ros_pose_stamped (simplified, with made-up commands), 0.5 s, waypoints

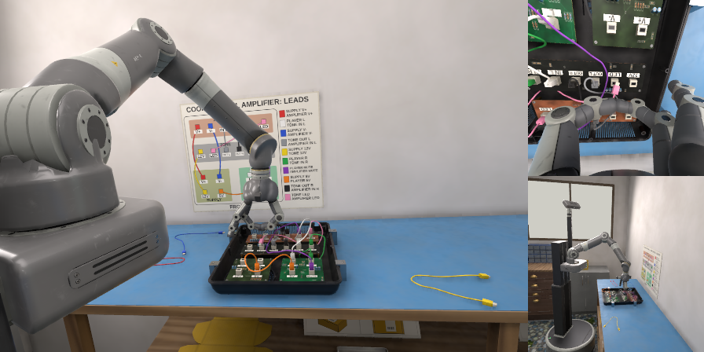R 638 54 83, -3 7 -100, -37 92 7, 0, tips 0 -10 157, 30 95 176, 0 6 159, -30 95 176. Base. Camera -128 -424 437, 85 50 -19, 49 -87 -8
pose: {position: {x: 0.6380, y: 0.0539, z: 0.0826}, orientation: {x: 0.191, y: -0.981, z: -0.035, w: 0.007}}
gripper: {position: 0.0000}
thumb: {thumb_x: 0.0000, thumb_y: -0.0101, thumb_z: 0.1568}
index: {index_x: 0.0303, index_y: 0.0949, index_z: 0.1759}
middle: {middle_x: 0.0000, middle_y: 0.0062, middle_z: 0.1590}
ring: {ring_x: -0.0303, ring_y: 0.0948, ring_z: 0.1758}
base: {forward: 0.0000, left: 0.0000, turn_left: 0.000}

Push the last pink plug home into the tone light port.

pose: {position: {x: 0.6463, y: 0.0577, z: 0.0878}, orientation: {x: 0.191, y: -0.981, z: -0.035, w: 0.007}}
gripper: {position: 0.0005}
thumb: {thumb_x: 0.0000, thumb_y: -0.0138, thumb_z: 0.1567}
index: {index_x: 0.0303, index_y: 0.0864, index_z: 0.1791}
middle: {middle_x: 0.0000, middle_y: 0.0084, middle_z: 0.1588}
ring: {ring_x: -0.0303, ring_y: 0.0872, ring_z: 0.1796}
